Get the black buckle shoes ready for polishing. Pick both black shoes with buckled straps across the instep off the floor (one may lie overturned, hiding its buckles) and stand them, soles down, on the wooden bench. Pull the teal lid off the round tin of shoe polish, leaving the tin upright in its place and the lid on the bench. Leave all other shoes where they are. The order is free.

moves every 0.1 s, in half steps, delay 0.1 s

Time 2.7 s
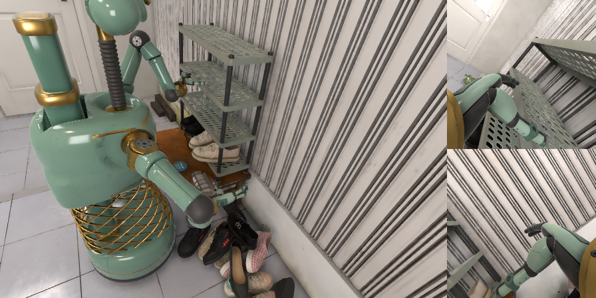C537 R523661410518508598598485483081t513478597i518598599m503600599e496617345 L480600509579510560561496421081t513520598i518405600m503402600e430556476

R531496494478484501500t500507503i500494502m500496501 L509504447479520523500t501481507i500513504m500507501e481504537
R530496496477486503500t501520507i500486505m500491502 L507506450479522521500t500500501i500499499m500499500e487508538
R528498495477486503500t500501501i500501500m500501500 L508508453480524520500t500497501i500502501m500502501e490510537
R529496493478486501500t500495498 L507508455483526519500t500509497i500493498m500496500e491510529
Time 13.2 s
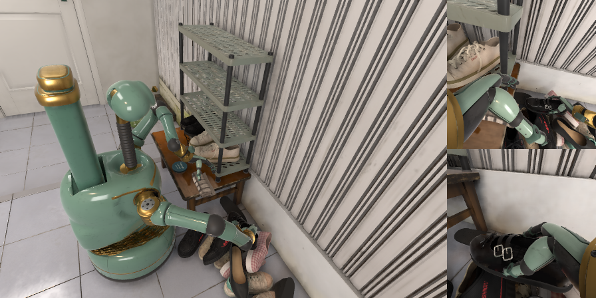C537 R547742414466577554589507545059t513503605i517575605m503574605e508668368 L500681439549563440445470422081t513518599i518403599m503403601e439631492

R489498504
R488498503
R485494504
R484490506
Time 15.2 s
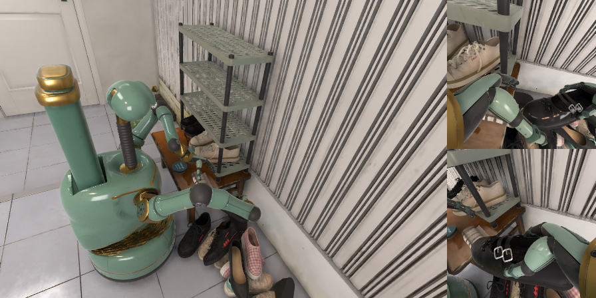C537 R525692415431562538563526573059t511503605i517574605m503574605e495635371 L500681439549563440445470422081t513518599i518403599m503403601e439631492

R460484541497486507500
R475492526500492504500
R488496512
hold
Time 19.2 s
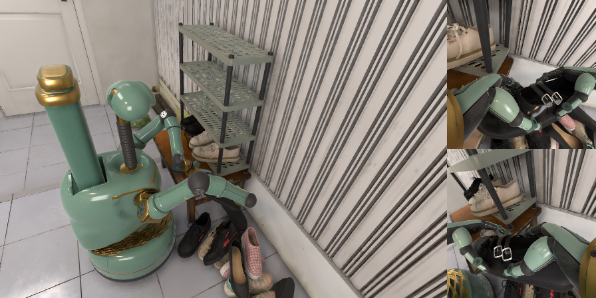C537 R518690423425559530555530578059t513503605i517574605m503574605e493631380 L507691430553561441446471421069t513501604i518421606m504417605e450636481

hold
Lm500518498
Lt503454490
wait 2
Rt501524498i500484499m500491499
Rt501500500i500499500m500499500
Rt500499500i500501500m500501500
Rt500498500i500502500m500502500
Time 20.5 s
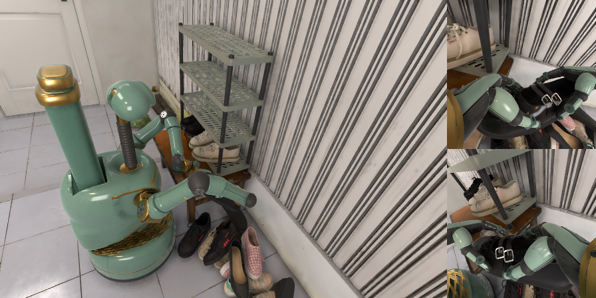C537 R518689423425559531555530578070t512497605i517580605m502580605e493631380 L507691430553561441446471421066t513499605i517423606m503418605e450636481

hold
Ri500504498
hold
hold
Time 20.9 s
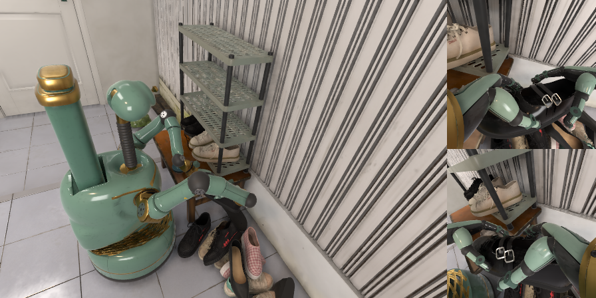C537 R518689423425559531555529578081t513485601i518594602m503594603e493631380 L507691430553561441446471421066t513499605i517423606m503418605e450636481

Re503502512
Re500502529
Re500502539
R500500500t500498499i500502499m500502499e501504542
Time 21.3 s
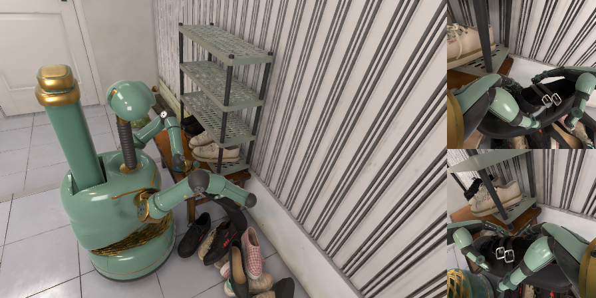C537 R518689423425559531555529578081t512484601i518594601m503594602e493630383 L507691430553561441446471421066t513499605i517423606m503418605e450636481

R508494497e504508526
R516486494
R533474486
R549464478498502499500 L497498501
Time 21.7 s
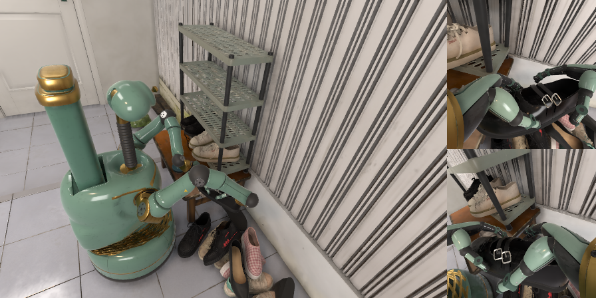C537 R520688422425559530555529578081t512483600i518596601m503596602e493631388 L507691430553561441446471421066t513499605i517423606m503418605e450636481

R552484473497510492500 L492494507500500500500
R544510471496520485500 L484486517501500503500
R535532472495526482500 L469474534500500504500
R525546474496528480500 L456462550499500506500
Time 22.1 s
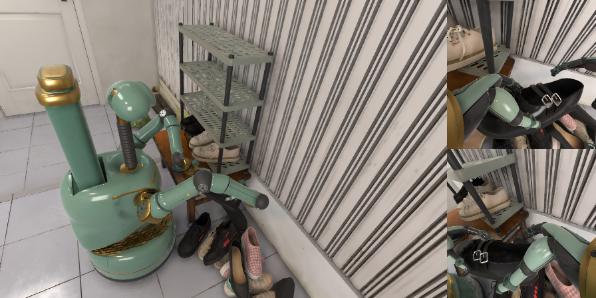C537 R531685417431564535562528573081t512482600i518596600m503596601e496634386 L506690432553562441446471421066t513499605i517423606m503418605e448635483

R520552476495528478500 L444454560500498509500
R520552476493528477500 L437448566502498510500
R521552477493528477500e499498482 L434448569502498510500
R521552479494528480500 L433452571502498510500
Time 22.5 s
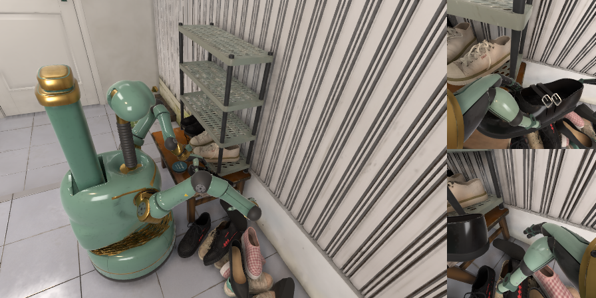C537 R537697412450574545580519557081t512482600i518596600m503596601e495633383 L494680445550565442449468420065t513499605i517423606m503418605e433630495

R521552479494530480500 L430454572502498510500
R521552477495530478500 L430456574503498508500
R521552477493528477500 L428460573504496506500
R521552479492528479500 L426466572504494506500
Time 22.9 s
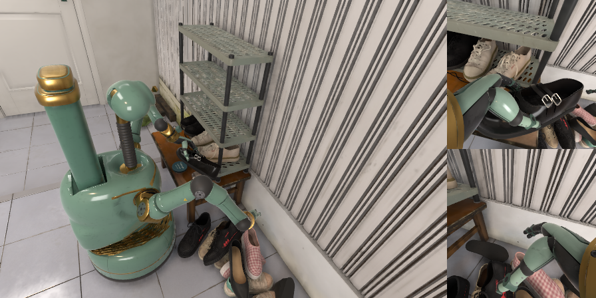C537 R542708407473582550593507537081t512482600i518596600m503596601e496634377 L480670461547569444452466419065t513499605i517423606m503418605e411634507

R519552478494528480500 L426474572e431566532
R518552480494528480500 L423478573504494502500e439576528
R519554478494528480500 L422486575504490500500e443578518
R521554477492528479500 L422494577504490500500e445580510
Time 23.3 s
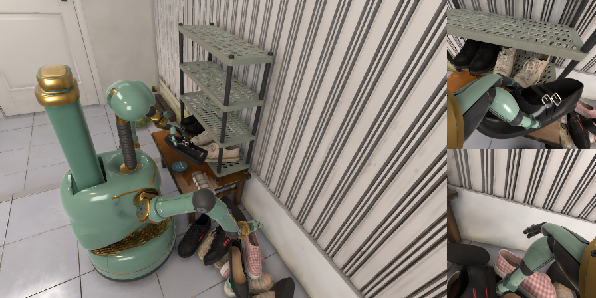C537 R547720402496587550598494517081t512482600i518596600m503596601e499639370 L463664477547571447456467416065t513499605i517423606m503418605e395648514

R523552478493528477500 L422502577507490499500
R522550479495528478500 L421510574508488497500
R516540483494522484500 L422518575507486494500
R509526489496514489500 L426526576510484493500e450584469
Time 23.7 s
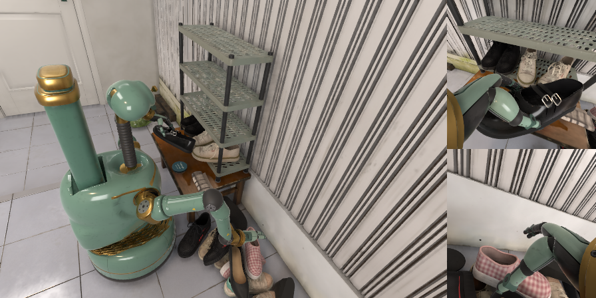C537 R553732398520587544598480497081t512482600i518596600m503596601e505649379 L447664494553571454462472412065t513499605i517423606m503418605e383667515

R507512494 L431532576510484493500e449580457
R503504497499502497500 L435538576510482493500e447572443
L439546578510482493500t502455490i500530496m502519499e449564433
L442550579511480494500e457554430
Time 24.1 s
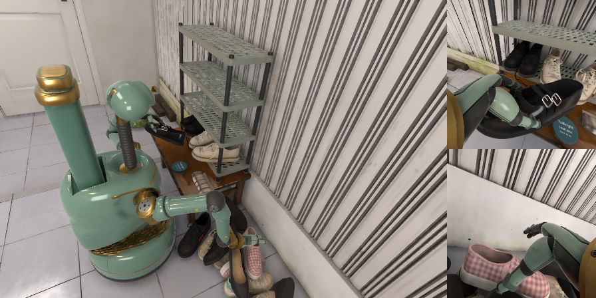C537 R555736396527587541596475491081t512482600i518596600m503596601e507653381 L432671511562570465471479407065t513499605i517423606m503418605e372685506

L447552579511480494500e473550438
L449556578511480494500
R500500500 L454560578512478492500
L457562577512478492500
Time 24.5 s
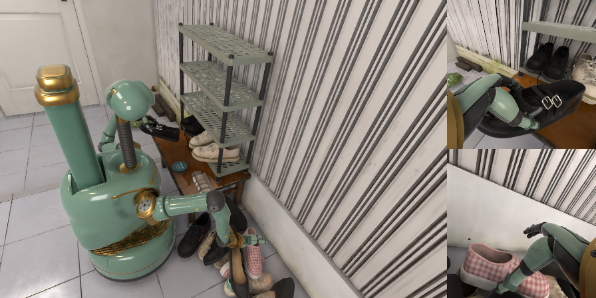C537 R555736396527587541596475491081t512482600i518596600m503596601e507653381 L421683528570568479483487402065t510499605i518424606m504418605e366697492

L458562578511478494500
L463562578511478494500t506454491m500518499
L474558567511482496500
L488552552508486497500
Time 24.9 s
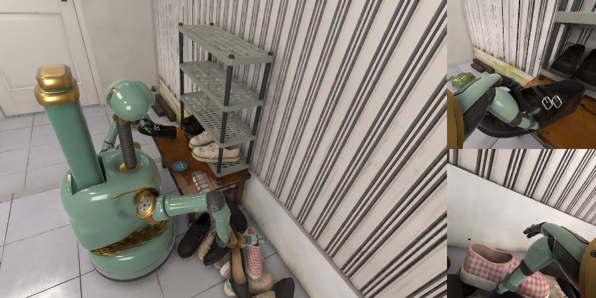C537 R555736396527587541596475491081t512482600i518596600m503596601e507653381 L412696546576565496498495400066t510499605i518424606m505418605e368705486

L508542532505490498500t507454490
L522536514504494500500e493502486
L522526505e481488485
L513518501t504462494i498523498m500514499e484486491
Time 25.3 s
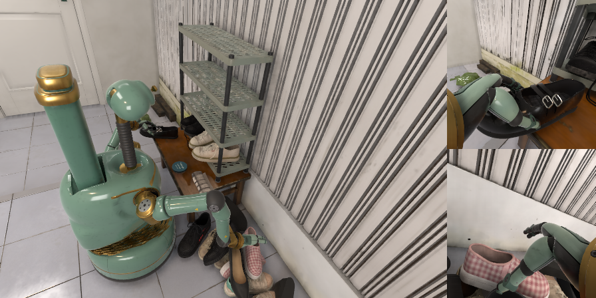C537 R555736396527587541596475491081t512482600i518596600m503596601e507653381 L414706554577564504505499400066t513499605i518424606m504419605e369708484

L507510499t500485500i499509500m500505500e491492496
L504510500498500499500t499500500i500499500m500499500
Lt499502500i500498500m500498500
L503506499t500502500i500497500m500497500
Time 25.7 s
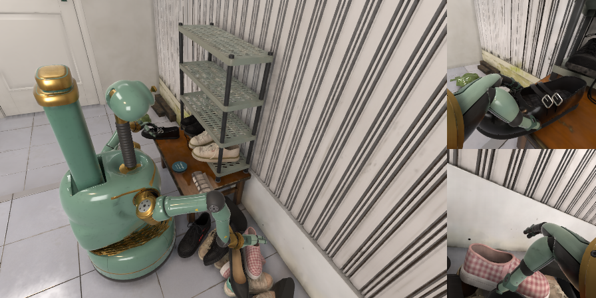C537 R555736396527587541596475491081t512482600i518596600m503596601e507653381 L415708554577564505506501400069t512501604i518422606m505418605e367706482

Lt500502500i500497500m500496500
Lt500509498i500488497m499490498
Lt500509498i499488497m499492499
L498498499i499492498
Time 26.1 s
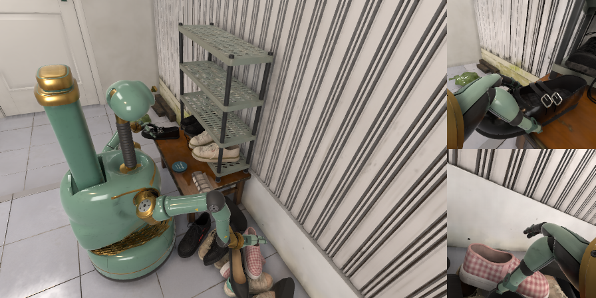C537 R555736396527587541596475491081t512482600i518596600m503596601e507653381 L416709554577563504505500400080t512506604i519416605m504412605e367706482

hold
hold
L494494499
L487488499
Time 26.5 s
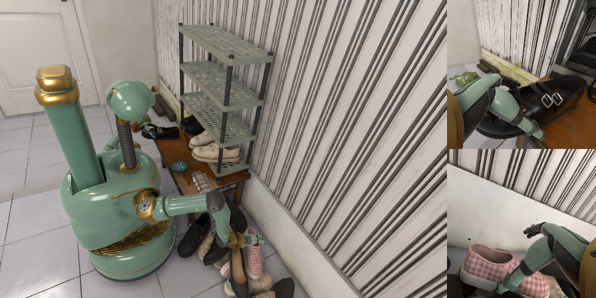C537 R555736396527587541596475491081t512482600i518596600m503596601e507653381 L415709554577563504506500400081t512513602i518408603m504407604e367706482

L472474498
L460462497
L456458496
L458460496
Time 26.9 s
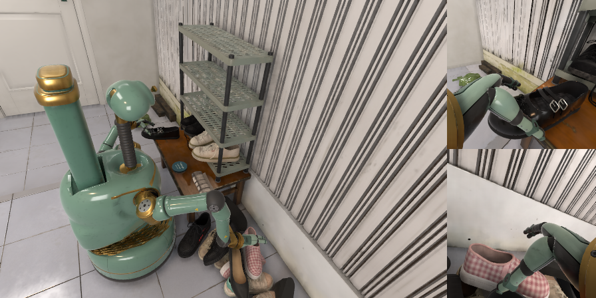C537 R555736396527587541596475491081t512482600i518596600m503596601e507653381 L408702554577564504506500400081t512513602i518408603m504407604e365704482

L466468498
L478480499
L489490500
hold
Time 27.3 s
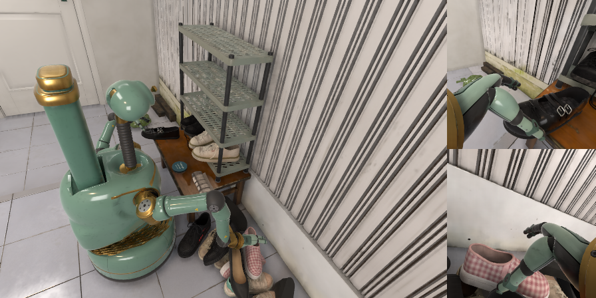C537 R555736396527587541596475491081t512482600i518596600m503596601e507653381 L402697554577564504506500400081t512513602i518408603m504407604e363700483

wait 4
L501500498
hold
L499498497
hold
hold
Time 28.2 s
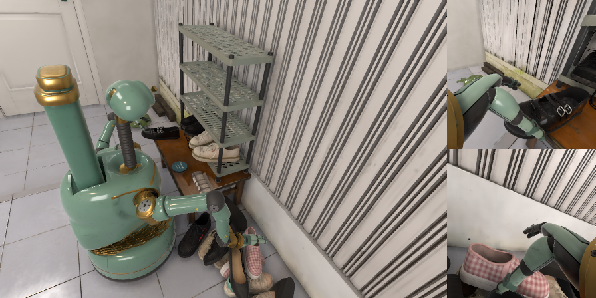C537 R555736396527587541596475491081t512482600i518596600m503596601e507653381 L402696553577563504506500400081t512513602i518408603m504407604e363700483

R506510507504500500500t500502501i500498501m500498501
R511520514510500502500
R519534522514498504500
R523544526517498506500
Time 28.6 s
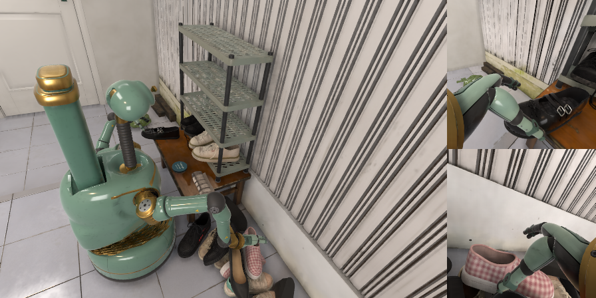C537 R556738398526586544596476490081t513483600i518595601m503595602e508656381 L402696553577563504506500400081t512513602i518408603m504407604e363700483

R518546519514498504500
R509546509508498501500
R500544500504500500500
R495542496
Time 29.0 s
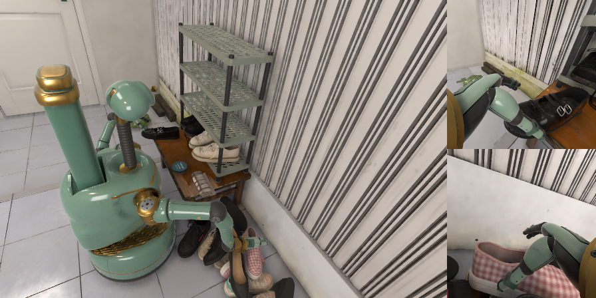C537 R560748402523582552597479490081t512484601i518594601m503595602e510667380 L402696553577563504506500400081t512513602i518408603m504407604e363700483

R494536493
R495530496
R497516497
hold
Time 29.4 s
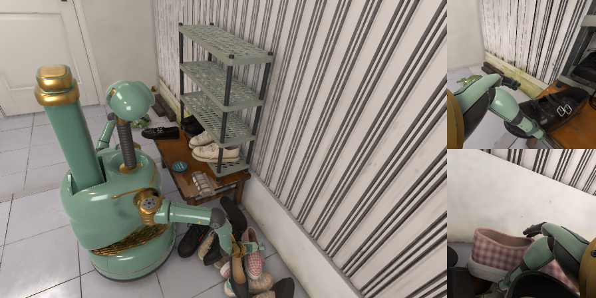C537 R559756401523582552597479489081t512484601i518594601m503595602e510675380 L402696553577563504506500400081t512513602i518408603m504407604e363700483

hold
R500500500t500504502i500495503m500497502
Rt500506503i500494503m500496503
Rt500507503i500493503m500495503
Rt500506502i500494502m500495501
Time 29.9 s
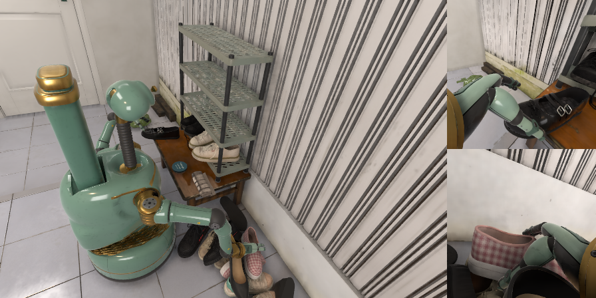C537 R559756401523582552597479489081t512487602i518591603m503592604e510676380 L402696553577563504506500400081t512513602i518408603m504407604e363700483

Ri501500500m500494500
Rt500503501i500502500
Rt500504500m500495500
Rt500506500m500495500
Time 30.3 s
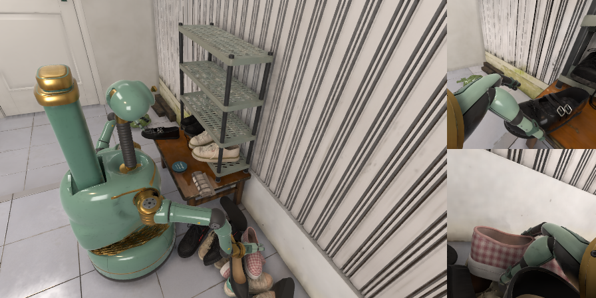C537 R559756401523582552597479489081t512493604i518587605m503586605e510676380 L402696553577563504506500400081t512513602i518408603m504407604e363700483

Rt501500500m500495500
Rt500500501i500499500m500499500
Rt500519502i500486503m500494500
Rt501537499i499475503m500488500
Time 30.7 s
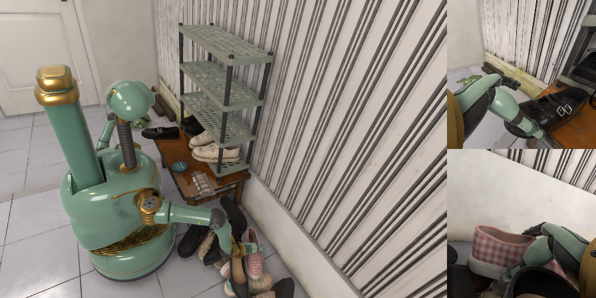C537 R559756401523582552597479489079t513494604i518588604m503582605e510676380 L402696553577563504506500400081t512513602i518408603m504407604e363700483

Rt503549493i499468501m500482499
Rt503548492
Rt503548492i499473500
hold
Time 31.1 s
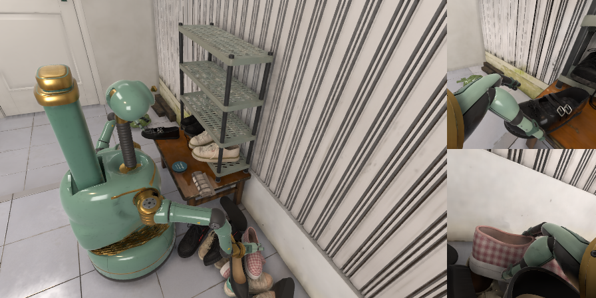C537 R558756401523582552597479490069t512498605i518579606m503580605e510676380 L402696553577563504506500400081t512513602i518408603m504407604e363700483

Ri498475500
R500502500
R498492499m501481498
R501482498501502503500
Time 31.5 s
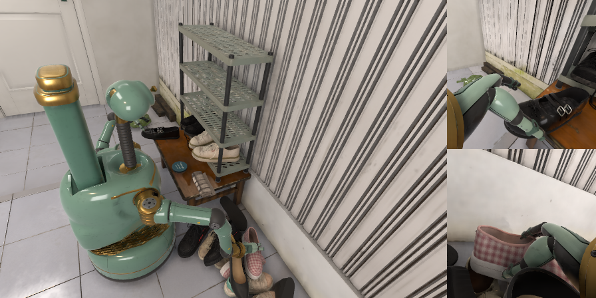C537 R559756401523582553597479490068t512499605i519577607m502581606e510676380 L402696553577563504506500400081t512513602i518408603m504407604e363700483

R503480497499504513500
R503486497496506524500
R506492496495508531500
R506494496496510533500 L500500500
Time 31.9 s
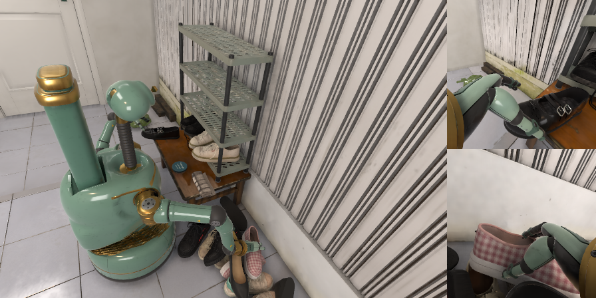C537 R559753401516585551599489487068t512499605i518578607m502581606e510670379 L402696553577564504506500400081t512513602i518408603m504407604e363700483

R504494495496510533500
R504496495495510535500
R504498495495510535500
R508496493494510532500
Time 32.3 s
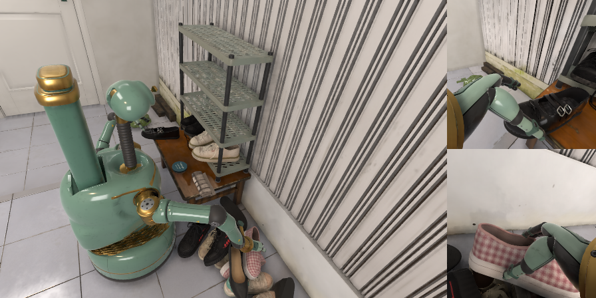C537 R559752400497588548597514481068t510499605i519579606m502581606e509666375 L402696553577564504506500400081t512513602i518408603m504407604e363700483

R509494489492510532500t507546492m502481498
R508496488493510534500
R503496493496510533500
R502498496496508529500
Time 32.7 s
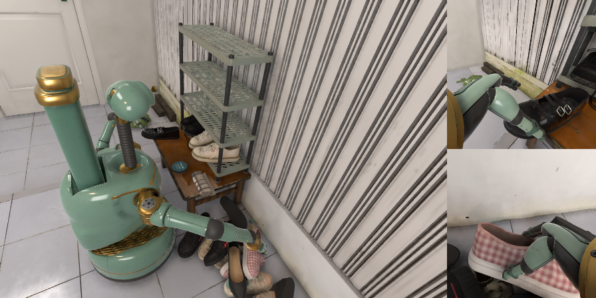C537 R561751398478587545589537473068t512500605i519579606m503581606e508673367 L402696553577563504506500400081t512513602i518408603m504407604e363700483

R499502497497506521500
R496508500499504513500
R494512499
R494514499
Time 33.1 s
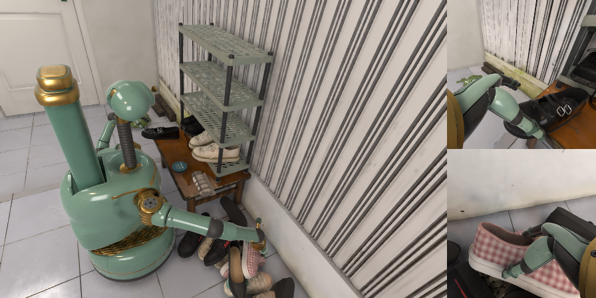C537 R560752397466583545580550468068t513499605i519579606m503581606e509678372 L402696553577564504506500400081t512513602i518408603m504407604e363700483

R494514499
R494514499498500504500
hold
hold
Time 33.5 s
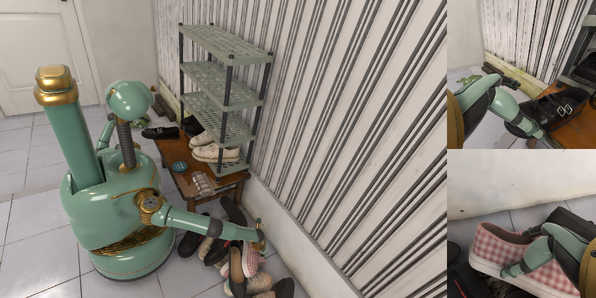C537 R560752397466583545580550468068t516499605i519579606m503580606e509679373 L402697553577563504506500400081t512513602i518408603m504407604e363700483

R492512499t500537497i497481501m501487499
Rt500513501i499494501m500496500
Rt500499500i500501500m500501500
Rt500498500i500501500m500502500
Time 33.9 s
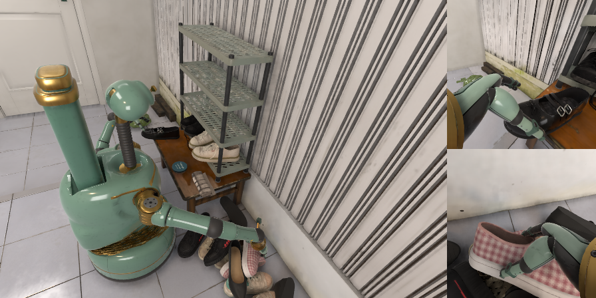C537 R560752398466583545580550468070t516498605i520580606m503580605e509679373 L402696553577563504506500400081t512513602i518408603m504407604e363700483

Rt499498500i499502500m500503500
Rt499499500i499502500m500505500
Rt497492496i498511495m500512497
Rt496490495i498512494m500511497
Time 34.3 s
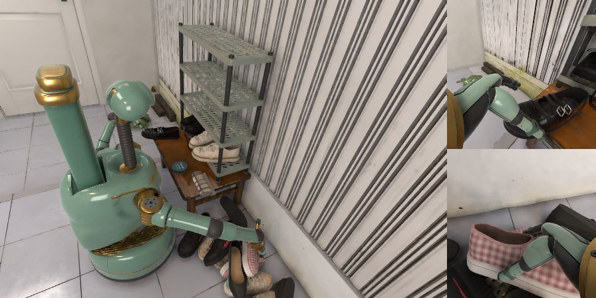C537 R559754397465583544580551468079t517492604i520584606m503584606e509680373 L402696553577564504506500400081t512513602i518408603m504407604e363700483

R500500500t496491495
Rt498497498i499503498
Rt500500501i500500501
Rt501501501i500499501
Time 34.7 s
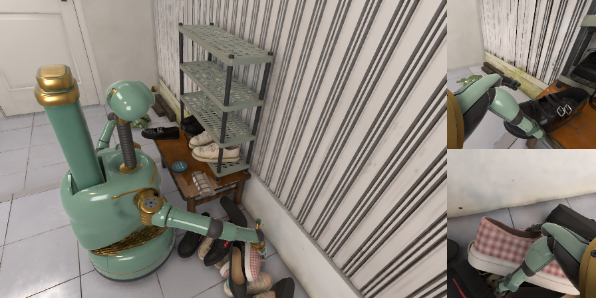C537 R559754397465583544580551468081t513483600i518595600m503594603e509680373 L402696553577563504506500400081t512513602i518408603m504407604e363700483

Rt500501501
Rt500501500
L501498498t501503498i500498498m500498498
R502490495 L507494490499502502500t500506497i500495497m500495497
